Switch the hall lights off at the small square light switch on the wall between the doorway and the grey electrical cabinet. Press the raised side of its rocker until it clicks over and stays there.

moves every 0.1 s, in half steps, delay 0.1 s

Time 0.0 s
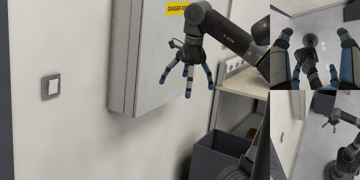C519 R553589538499599514600502494150t500414647i586500647m500586647r414500647e619575488

hold
Rt500508503i496500502m500496502r504500502
Rt500537510i481501507m500481507r519501507
Rt500569507i458503510m500458510r542502510
Rt500592490i446504508m499446508r554503508
Rt500580476i450503502m499450502r550502502
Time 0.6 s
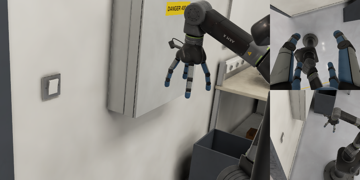C519 R553589538499599514600502494108t500447656i570501653m500570653r430501653e619575488

Rt500548478i468502499m499468499r532501499
Ri490501499m500491499r510500499
Rt500504497i497500499m500496499r503500499
Rt500500499i495498492m500491491r506499492
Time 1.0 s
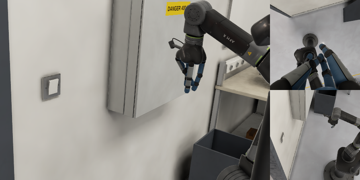C519 R553589538499599514600502494000t500521637i524504656m499528656r476503656e619575488

Rt500488507i493497475m501489473r507498474
Rt500480510i499496458m501492457r504498458
Rt500480510i506497462m501498459r496498462
Rt500481509m501495471r491499479
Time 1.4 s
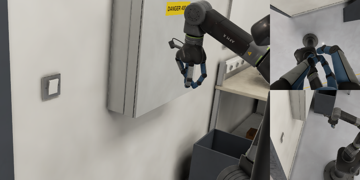C519 R553589538499599514600502494000t500519637i514501633m499528642r487501633e619575488

Ri504500491m500503487
Ri503500497m500503496r495500497
Rt500499501m500501497r497500497
R486502497502500502500
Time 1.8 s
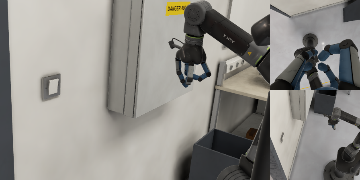C519 R553589538499599514600502494006t500500646i522500609m500523610r478500611e619575488

R465504491507498509500i501500499m500500499
R433508484513498515500
R406512479518496524500
R383514479521496528500
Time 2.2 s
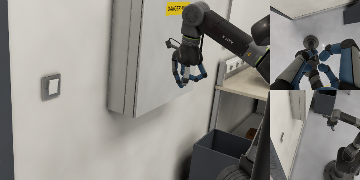C519 R547589537494598517600507495007t500500647i523500608m500523608r477500609e619575488

R376516478525496531500
R373518482525496533500
R373518484527496533500
R372518490527496533500
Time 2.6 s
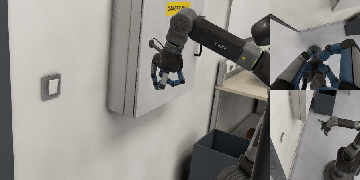C519 R525592534477592531597524499007t500500647i523500608m500523608r477500609e617574487

R372520492527494535500
R372520498527494535500
R371520502527494535500
R371522508527496535500
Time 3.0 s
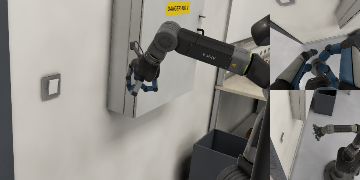C519 R502595533459580544590542507007t500500647i523500608m500523608r477500609e612572485

R374522512529496535500
R374524518529494537500
R375522522529494537500
R383524525527494535500
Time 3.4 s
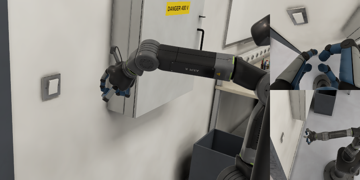C519 R478598536443561556580558517007t500500647i523500608m500523608r477500609e603570482

R397520524525496531500
R418518522520496524500
R436514518514496519500
R458510514509498513500
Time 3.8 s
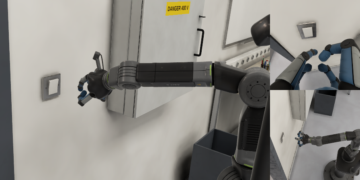C519 R459601540433541562567568529007t500500647i523500608m500523608r477500609e590570478

R479504508505498507500
R494500503
hold
hold
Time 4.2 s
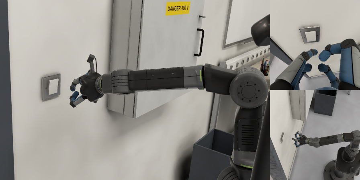C519 R454602542430534562563570533007t500500647i523500608m500523608r477500609e585570478

R498500502
R481498510
R460498522
R440496535
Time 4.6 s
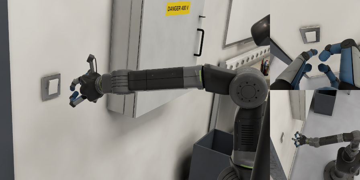C519 R453602543430534562563570533007t500500647i523500608m500523608r477500609e584570478

R432496540
R436496536
R447498531
R462498524
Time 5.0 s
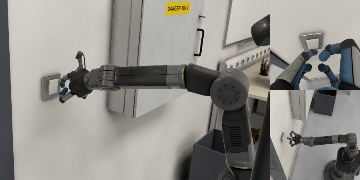C519 R442602549430535562564570533007t500500647i523500608m500523608r477500609e571572478

R470500519
R479500512
R483500510
hold
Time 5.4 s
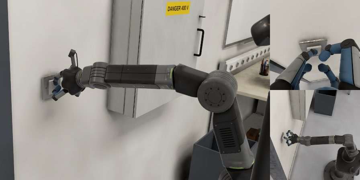C519 R436602553430535562563570533007t500500647i523500608m500523608r477500609e564575479

hold
hold
R521500488
R545498470t500498501
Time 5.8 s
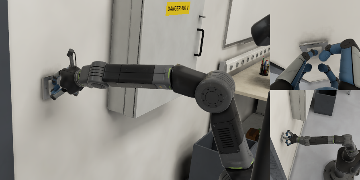C519 R435601553430534562563570533006t500501646i523500608m500523608r477500609e563575479

R573490447
R589486434
R591480430
R582478436
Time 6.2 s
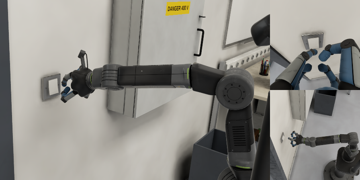C519 R448600544429534562563570533008t500499647i523500608m500523608r477500609e576571477

R565480446
R550484459
R528492477
R513496489
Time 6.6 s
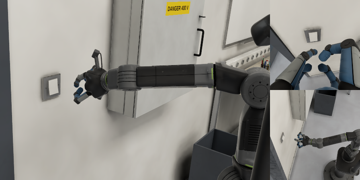C519 R459596535429534562563570533008t500499647i523500608m500523608r477500609e592569478

hold
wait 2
Ri500500501m500500501
Rt500488504i503500511m500503511r497500511
Rt500460509i520500531m500520531r480500531
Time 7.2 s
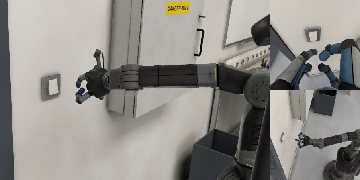C519 R460596534430534562563570533008t500499647i523500609m500523609r477500609e594569478

Rt500439506i546500538m500546538r454500538
Rt500435498i556500527m500556527r444500527
Rt500449491i542500510m500542510r459500510
Ri524500499m500524499r476500499
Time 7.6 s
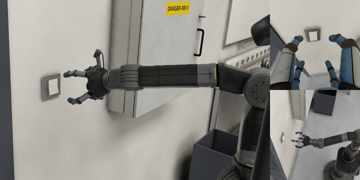C519 R460596534430534562563570533120t500434653i571500648m500570649r429500649e594569478

Rm500510498
hold
hold
hold
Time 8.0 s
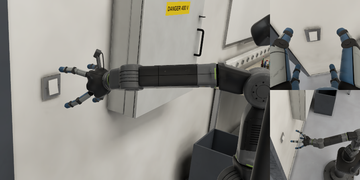C519 R460596534430534562563570533150t500414647i585500647m500586647r414500647e594569478

hold
hold
hold
hold
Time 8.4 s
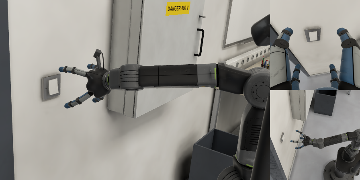C519 R460596534430534562563570533150t500414647i585500647m500586647r414500647e594569478

hold
hold
hold
hold
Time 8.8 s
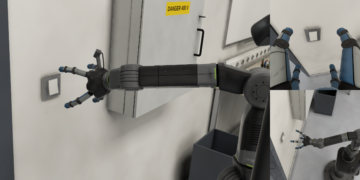C519 R460596534430534562563570533150t500414647i585500647m500586647r414500647e594569478

done
